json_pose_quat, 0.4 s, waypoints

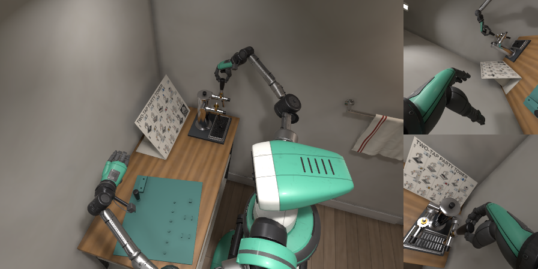R 408 -684 1127, 0 0 -100, 99 -15 0, 19, tips 12 29 124, 24 63 124, 7 63 124, -10 41 58, -21 40 53. L 641 29 1162, 42 -50 -76, 14 86 -49, 96, tips 15 12 123, 21 -106 124, 4 -106 125, -13 -107 122, -28 -104 102. Base. Camera 169 502 2084, 18 -62 -76, -95 -30 2
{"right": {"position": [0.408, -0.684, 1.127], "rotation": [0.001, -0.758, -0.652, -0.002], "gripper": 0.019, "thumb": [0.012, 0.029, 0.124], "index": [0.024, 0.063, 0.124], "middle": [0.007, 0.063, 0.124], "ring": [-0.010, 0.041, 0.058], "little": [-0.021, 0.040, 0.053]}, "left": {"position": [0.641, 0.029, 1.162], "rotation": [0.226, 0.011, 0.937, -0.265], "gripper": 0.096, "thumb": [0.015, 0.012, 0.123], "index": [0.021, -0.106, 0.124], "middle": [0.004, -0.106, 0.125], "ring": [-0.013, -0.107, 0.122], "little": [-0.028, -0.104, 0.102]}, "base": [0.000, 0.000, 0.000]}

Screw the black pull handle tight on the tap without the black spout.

{"right": {"position": [0.409, -0.685, 1.129], "rotation": [-0.002, -0.831, -0.557, -0.001], "gripper": 0.003, "thumb": [0.022, 0.072, 0.102], "index": [0.020, 0.042, 0.116], "middle": [0.006, 0.044, 0.115], "ring": [-0.010, 0.041, 0.057], "little": [-0.021, 0.041, 0.052]}, "left": {"position": [0.642, 0.029, 1.161]}}
